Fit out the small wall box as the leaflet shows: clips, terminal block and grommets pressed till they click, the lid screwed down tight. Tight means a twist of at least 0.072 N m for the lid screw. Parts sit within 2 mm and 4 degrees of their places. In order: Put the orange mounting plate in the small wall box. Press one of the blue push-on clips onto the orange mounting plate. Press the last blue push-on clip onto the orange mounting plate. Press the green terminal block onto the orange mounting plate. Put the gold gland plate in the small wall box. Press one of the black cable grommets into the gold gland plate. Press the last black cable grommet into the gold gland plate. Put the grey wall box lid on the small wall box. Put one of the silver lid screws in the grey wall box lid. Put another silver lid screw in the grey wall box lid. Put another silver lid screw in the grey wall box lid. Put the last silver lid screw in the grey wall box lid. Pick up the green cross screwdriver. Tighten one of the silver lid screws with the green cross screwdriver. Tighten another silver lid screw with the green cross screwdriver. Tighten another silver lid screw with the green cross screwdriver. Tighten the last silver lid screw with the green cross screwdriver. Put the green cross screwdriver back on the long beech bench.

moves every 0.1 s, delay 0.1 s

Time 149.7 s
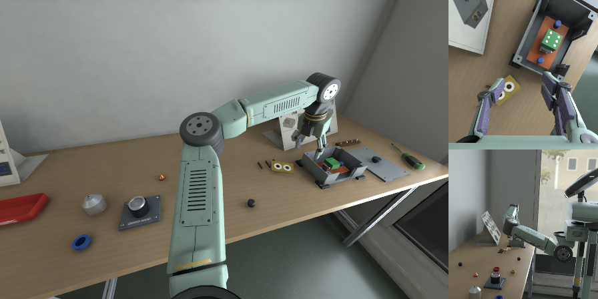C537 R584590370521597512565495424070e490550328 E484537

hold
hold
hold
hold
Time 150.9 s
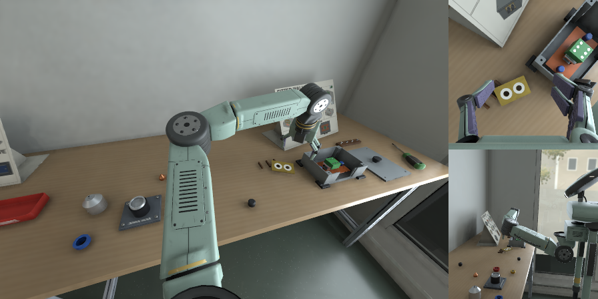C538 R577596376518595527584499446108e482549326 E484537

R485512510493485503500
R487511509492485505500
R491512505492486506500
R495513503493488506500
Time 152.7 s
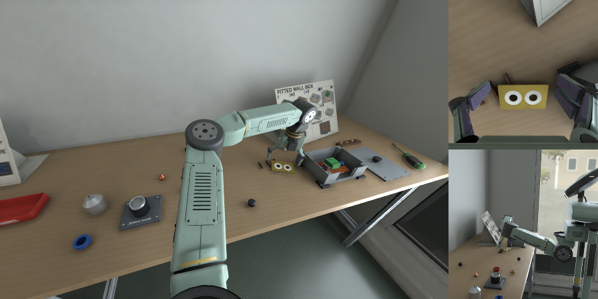C538 R569615381499599512598503482114e490555329 E484537

R500500500
hold
hold
R500500500500500502495
R500501499500500503500
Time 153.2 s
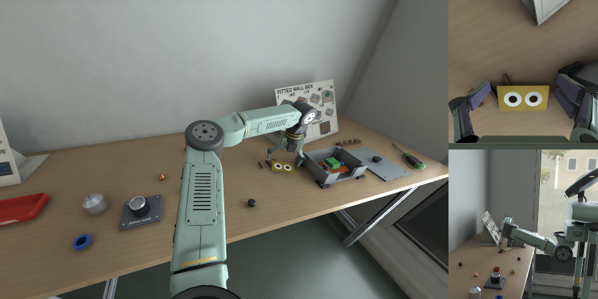C538 R569615381499599512598503482114e490556329 E484537

hold
hold
hold
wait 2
R500500500500500500483
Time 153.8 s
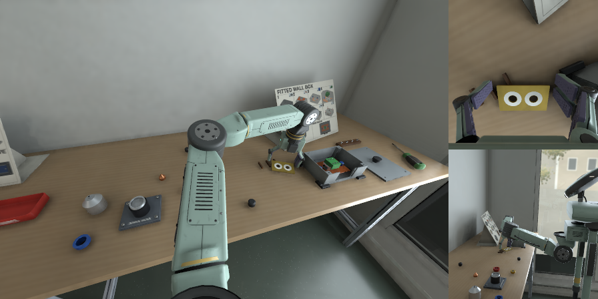C538 R569616381496599512598506482109e492555330 E484537

hold
hold
hold
hold
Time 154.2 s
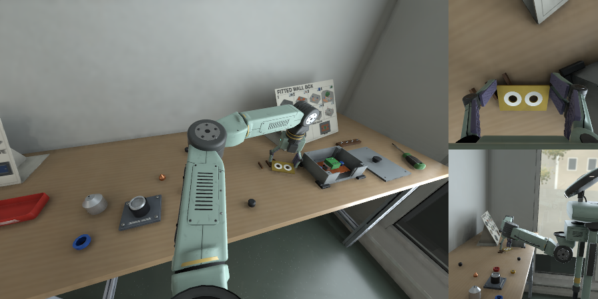C538 R569616381496599512598506482096e492555330 E484537

hold
R500494500503499501496
R500482501507498502500
R500470501511497502500
R500462501514495503500e499477492
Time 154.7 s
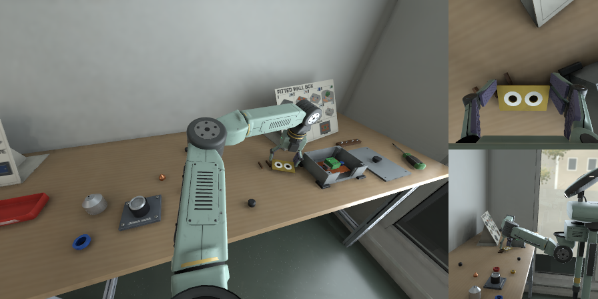C538 R569612381495598517598508484096e492552329 E484537

R501461500516495503500e499484494
R502463500517495503500e500493497
R505466498518495503500e504494498
R511472496517495502500e510492498
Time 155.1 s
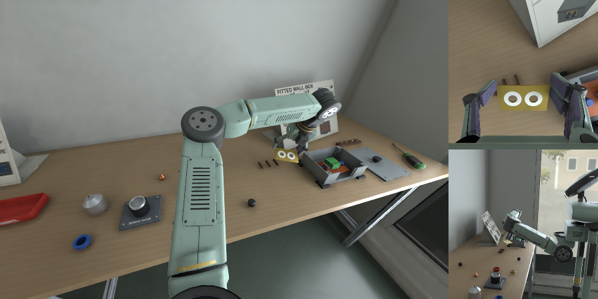C538 R569596381489591539599514494096e491545326 E484537

R518479492518495502500e517496500
R525486489518495502500e524498500
R530492486518496502500e530496498
R533495484518496501500
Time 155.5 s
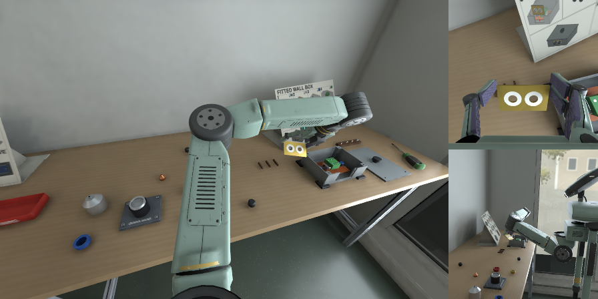C538 R576587378483578561598517505096e497544326 E484537

R535497482518496501500
R535497482518497501500
R535497483518497500500
R534497483518497500500
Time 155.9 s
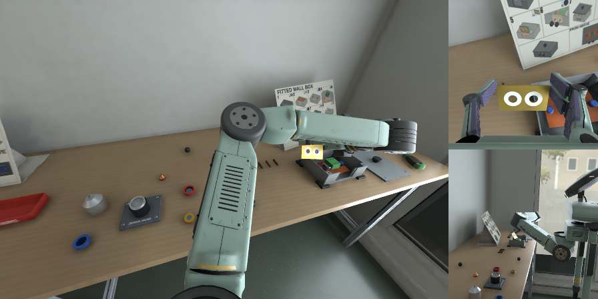C538 R591585371478558578597516516096e514542324 E484537

R534497483518498500500
R534497482518499500500e543502483
R535497482518499500500e545504480
R536496482518499500500
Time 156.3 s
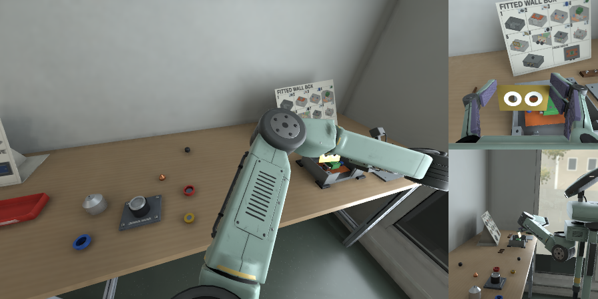C538 R606584364475535590597511523096e533543318 E484537

R533498484518499499500
R530501485518499499500
R522506488515500500500
R511512494510501500500e519511490
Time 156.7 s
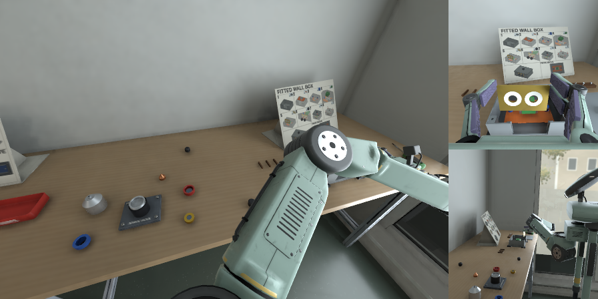C538 R620583357473510596596503527096e551549310 E484537

R502512499506500500500e508505495
R500508500502500500500
R500504500
R500502500
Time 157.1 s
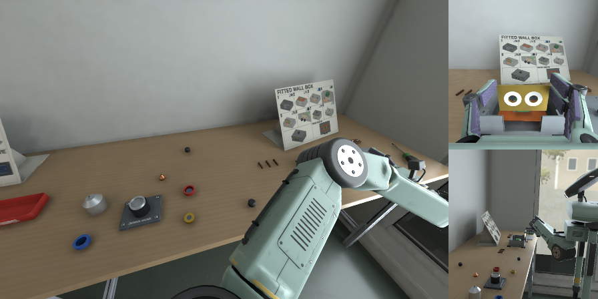C538 R623587355473500596596500527096e557553307 E484537

hold
hold
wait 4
R498501500
R497503500
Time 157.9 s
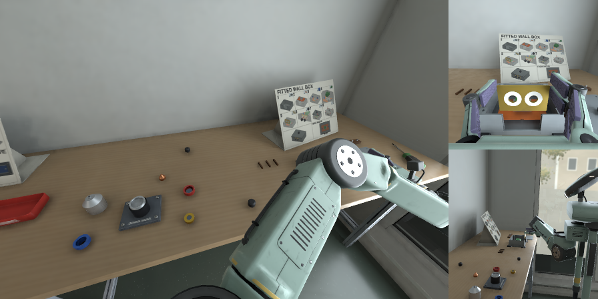C538 R623588355473501596596500527096e557553307 E484537

R498505501
R499506500
R500505499
R501504497e503499497
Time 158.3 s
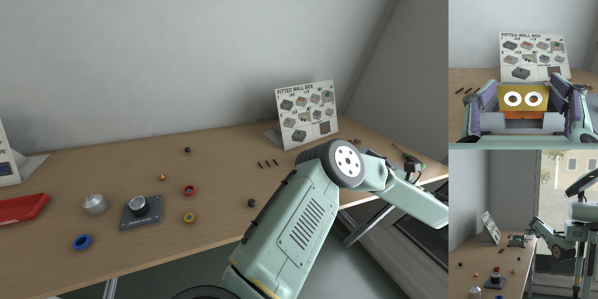C538 R622590355473501596596500527096e556554307 E484537

R501507498
R500512500
R500517501
R500517500499500500500
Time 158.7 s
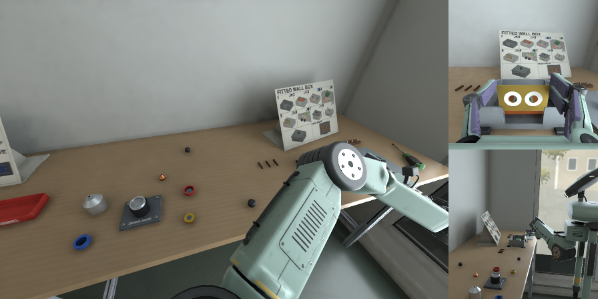C537 R622594355473500596596500527096e557555307 E484537

R500509500492500498500
R499502501485500496500
R499498501481500494500
R500499501481501494500
